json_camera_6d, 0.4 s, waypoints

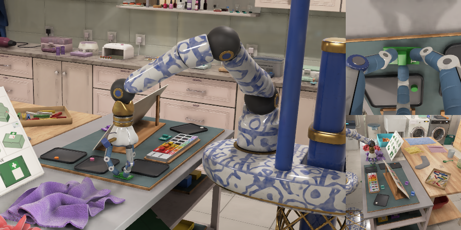R -153 172 1530, -3 97 26, -52 -23 82, 21, tips 0 -18 147, 17 10 147, -16 9 147. Base. Camera 608, 4 -96 -26
{"arm": {"position": [-0.153, 0.172, 1.530], "rotation": [-0.851, 0.115, -0.513, -0.525, -0.233, 0.819], "gripper": 0.021, "thumb": [0.000, -0.018, 0.147], "index": [0.017, 0.010, 0.147], "middle": [-0.016, 0.009, 0.147]}, "base": [0.000, 0.000, 0.000]}

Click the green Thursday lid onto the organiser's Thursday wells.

{"arm": {"position": [-0.151, 0.168, 1.529], "rotation": [-0.855, 0.110, -0.508, -0.519, -0.229, 0.824], "gripper": 0.016, "thumb": [0.000, -0.019, 0.147], "index": [0.010, 0.005, 0.147], "middle": [-0.014, 0.008, 0.147]}, "base": [0.000, -0.001, 0.001]}
